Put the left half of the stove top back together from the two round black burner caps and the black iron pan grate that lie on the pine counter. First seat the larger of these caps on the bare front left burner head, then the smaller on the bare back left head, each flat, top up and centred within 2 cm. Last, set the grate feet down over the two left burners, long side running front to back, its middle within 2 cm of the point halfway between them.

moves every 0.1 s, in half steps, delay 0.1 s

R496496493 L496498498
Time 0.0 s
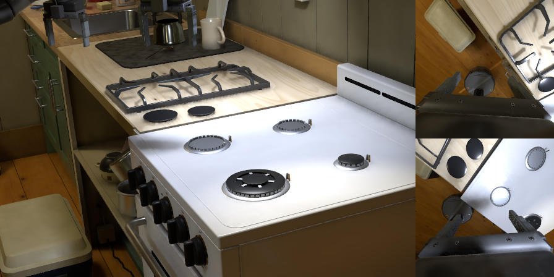C521 R473596651500600500592500461110e469514583 L392614751500600500592500461110e340582704

R496502498
R492512509
R490524519
R486538533
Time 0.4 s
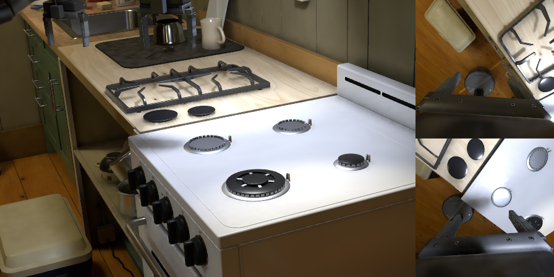C521 R472599653499600500592500461110e470537581 L392614751500600500592500461110e340581704

R481550548502498499500
R478560561
R475568566
R472574569499498498500
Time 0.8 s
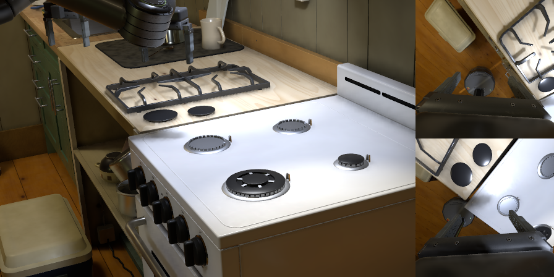C521 R470611664500600501592501462110e466568590 L392614751500600500592500461110e340581704

R472574569
R474572567
R475572566
R477572565502498499500
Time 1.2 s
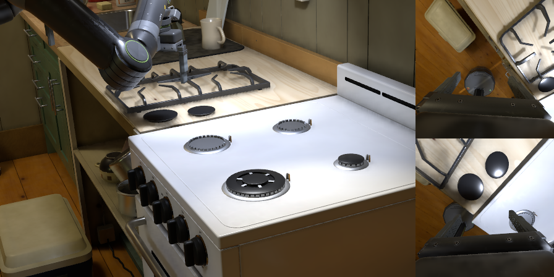C521 R464628680500600500593500463110e451595611 L392614751500600500592500461110e340582704

R477568562
R482552550
R487536534
R491522521
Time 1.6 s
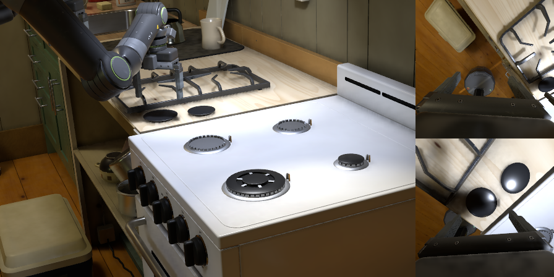C521 R460641693500600500593500464110e437605625 L392614751500600500592500461110e341581704

R495510510500498500500
R497502503
hold
R497498500
R497498500
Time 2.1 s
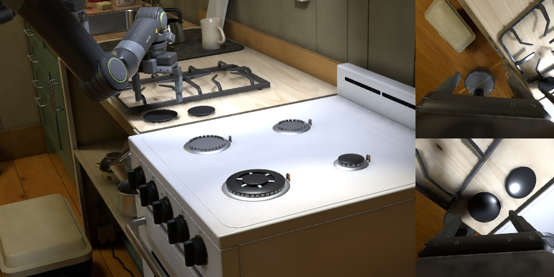C521 R460644695500600500593500464110e435606628 L392614751500600500592500461110e341581704

hold
hold
hold
R496496495
hold
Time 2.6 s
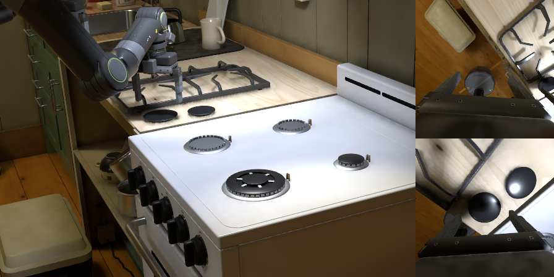C521 R460644695500600500593500464110e435606628 L392614751500600500592500461110e341581704

hold
R496510498
R496524498
R496538498
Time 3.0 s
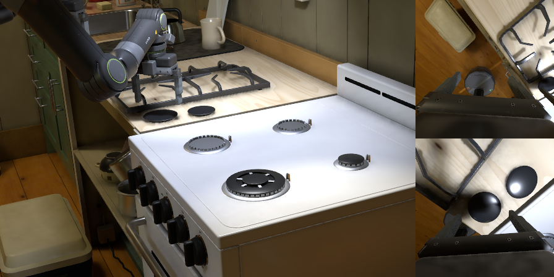C521 R459646695500600500593500464110e434606628 L392614751500600500592500461110e341581704

R497544500
R496536498
R496524498502502499500
R497514500
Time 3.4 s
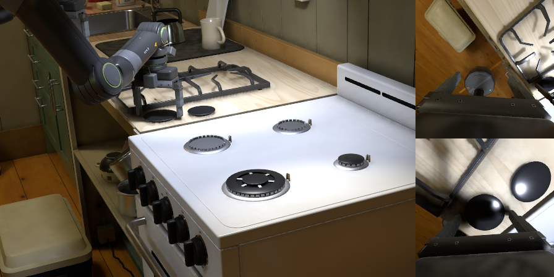C521 R459654695500600500593500464110e431608628 L392614751500600500592500461110e341581704

R499506498
hold
hold
R499498498500500500460
R497496500500500500460
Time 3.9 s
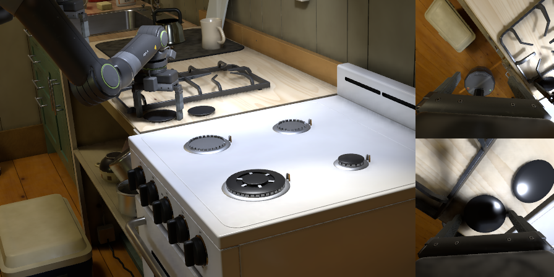C521 R459656695500600500593500464110e431609627 L392614751500600500592500461110e341581704

R497496500500500500460
R497494500
R497480497500500500460
R500462494500500500490
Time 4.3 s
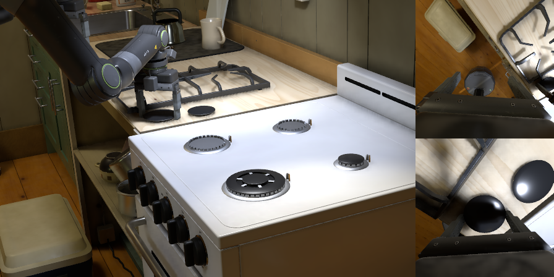C521 R459655695500600500593500463094e431609628 L392614751500600500592500461110e341581704

R510452475500508500490
R525452449500516500490
R538470428500522500500
R545488414500528500500
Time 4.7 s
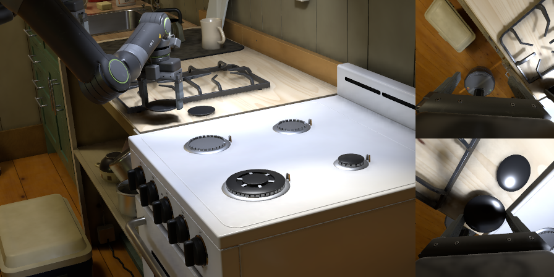C521 R463646688500600500590500456093e437606622 L392614751500600500592500461110e341581704

R548494409500530500500
R549496410500528500500
R548496411500528500500
R546496413500530500500
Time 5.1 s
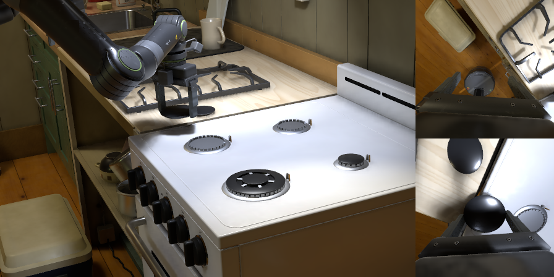C521 R475645668500600500578500437093e447597601 L392614751500600500592500461110e341581704

R547494410499530498500
R547496410499528498500
R545498417500526500500
R540500426500524500500
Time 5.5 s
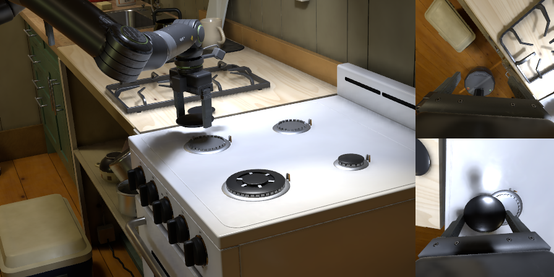C521 R485645648500600500562500421093e454583583 L392614751500600500592500461110e340581704

R527510448502516499500
R512518471502508499500
R502516490499504498500
R497510497
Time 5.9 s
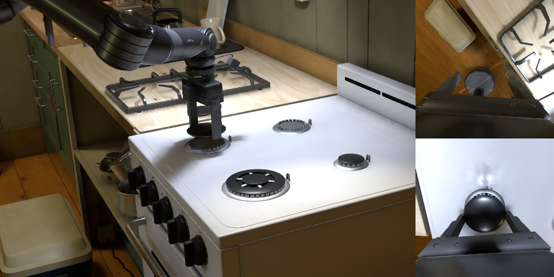C521 R491648638500600500553500415093e456575576 L392614751500600500592500461110e340581704

hold
hold
hold
hold
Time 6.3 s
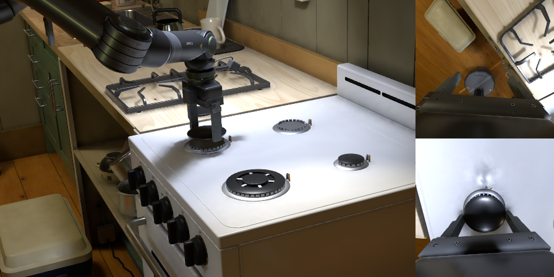C521 R491649638500600500553500415093e455576576 L392614751500600500592500461110e340581704

hold
hold
R497508500
R497520500
R496522498
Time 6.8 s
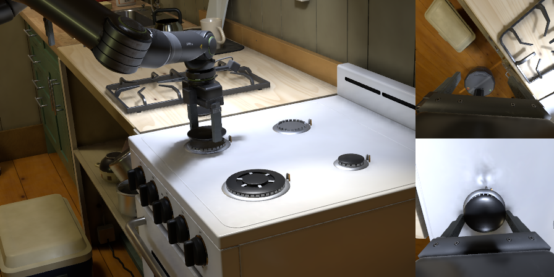C521 R491650638500600500553500415093e455577577 L392614751500600500592500461110e340581704

R496516498
R497510500
R499504498
hold
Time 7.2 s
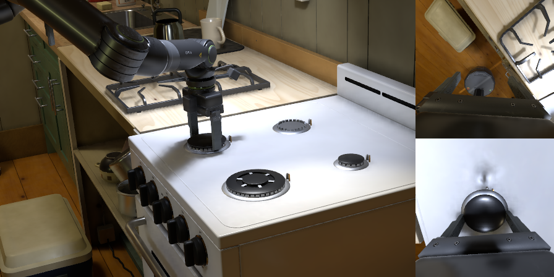C521 R491654638500600500553500415093e453581578 L392614751500600500592500461110e340581704

hold
R496500498500500500510
R496500498500500500509
hold
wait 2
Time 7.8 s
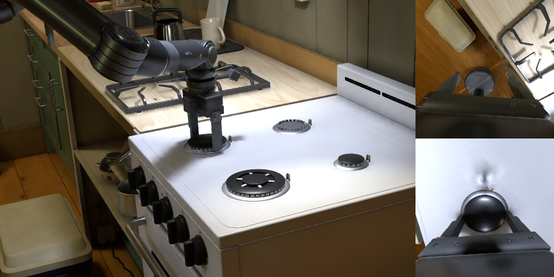C521 R491655638500600500553500415102e453581578 L392614751500600500592500461110e340581704

R499498498
R499486498
R497468500
R496458517503498497500
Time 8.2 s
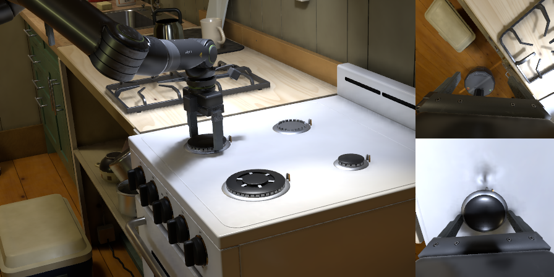C521 R491652639500600500553500415102e454579577 L392614751500600500592500461110e340581704

R493456551505496493500
R492464580508494491500
R492480599509494489500
R492490607510492487500
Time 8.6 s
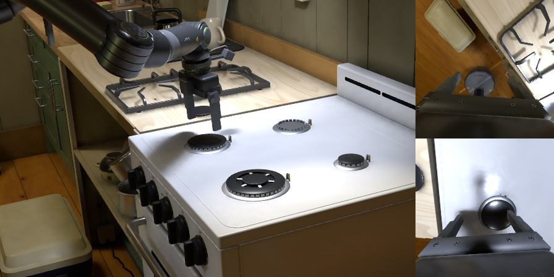C521 R490645651505600505556501417102e455580582 L392614751500600500592500461110e340581704

R493492609510492487500
R492492607510492487500
R490492606511492485500
R491492603511492485500
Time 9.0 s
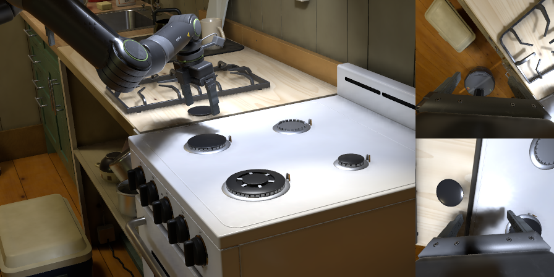C521 R489644676515598512561501421102e451592600 L392614751500600500592500461110e340581704

R491490600510492487500
R492492586509494489500
R495494562506496492500
R494494536503498495500
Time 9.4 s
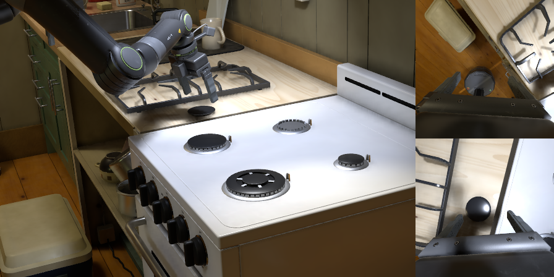C521 R488643697523595520565500424102e446599618 L392614751500600500592500461110e341582704

R496496520503498497500
R497498508
R497496503502500499500
hold
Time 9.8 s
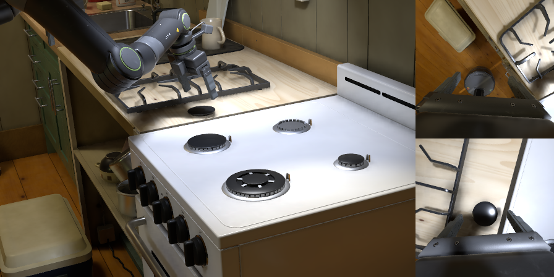C521 R488642701524595521566500425102e444600623 L392614751500600500592500461110e341582704

R497498497
hold
R499504498500500500491
R498516501
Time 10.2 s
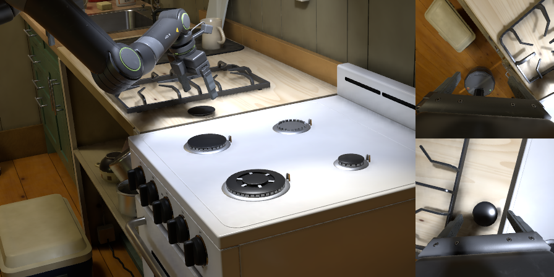C521 R488643701525595521566500424102e444600623 L392614751500600500592500461110e341582704

R498532501
R500542500
R499540498
R497530500
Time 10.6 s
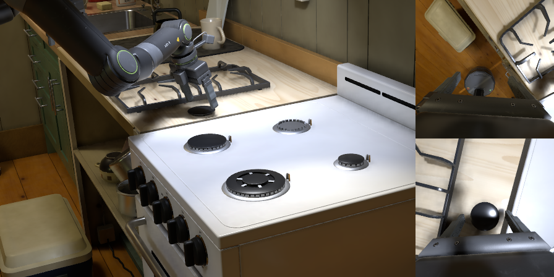C521 R488651702524595521566500424093e442602624 L392614751500600500592500461110e341582704

R497520500
R497510500
hold
R497498497
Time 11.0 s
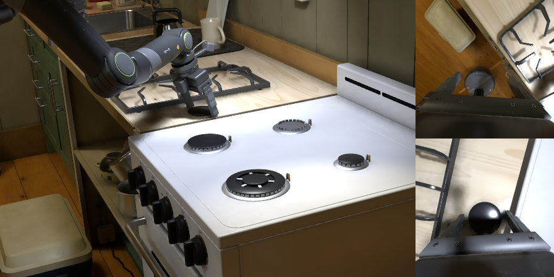C521 R488655702524595521566500424093e440603625 L392614751500600500592500461110e341582704

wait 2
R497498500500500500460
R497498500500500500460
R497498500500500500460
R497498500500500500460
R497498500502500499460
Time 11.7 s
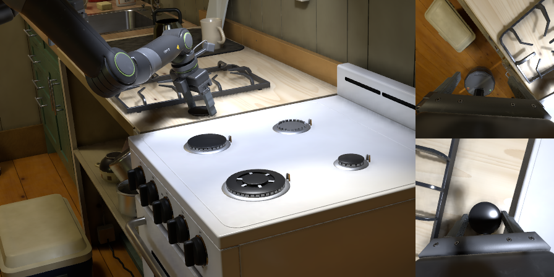C521 R489655702524595521566500424076e440603625 L392614751500600500592500461110e341581704

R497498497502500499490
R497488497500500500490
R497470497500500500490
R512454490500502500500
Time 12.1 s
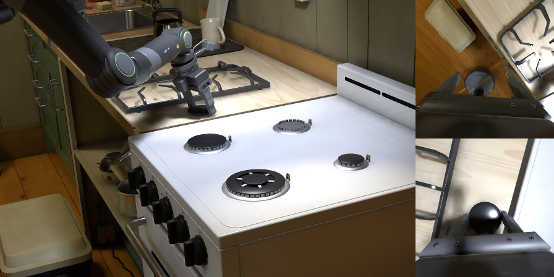C521 R488653702525595521566500424075e440603625 L392614751500600500592500461110e341581704

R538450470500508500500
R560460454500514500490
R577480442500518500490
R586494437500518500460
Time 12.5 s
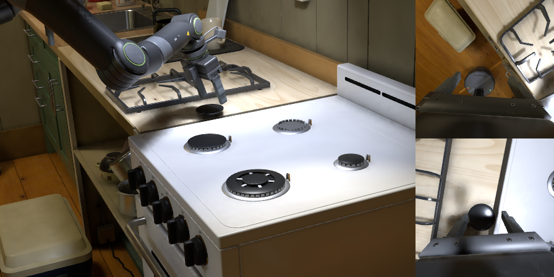C521 R499645694526595519560500420077e448598620 L392614751500600500592500461110e341582704

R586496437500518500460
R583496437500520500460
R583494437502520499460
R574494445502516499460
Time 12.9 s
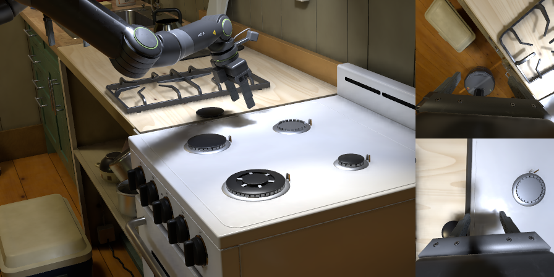C521 R518645680528595515547500412066e456589614 L392614751500600500592500461110e341582704

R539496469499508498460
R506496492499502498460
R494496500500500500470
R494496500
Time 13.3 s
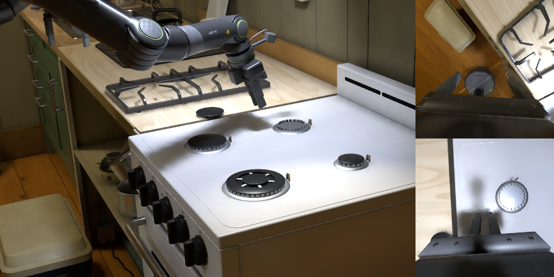C521 R526644675529595514542500409008e460585614 L392614751500600500592500461110e340582704

hold
R496496498500500500540
R485490505498498501540
R475480514498496501540
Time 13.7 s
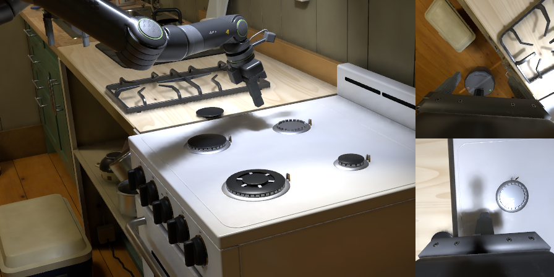C521 R525644675528595514543500410000e460585613 L392614751500600500592500461110e340582704

R458468525498492504540
R443460535497488505540
R434452540495488507540
R431450543495488507540
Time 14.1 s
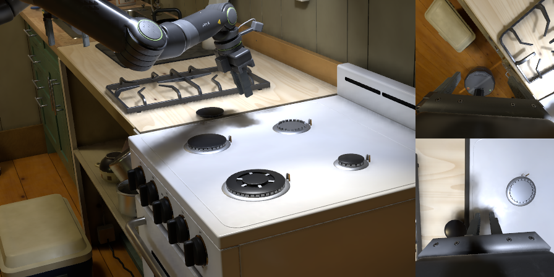C521 R516637681525596513549500413027e459585614 L392614751500600500592500461110e340582704

R433450544494486508540
R434452543495486510540
R439454539497488508539
R444460533497490505500
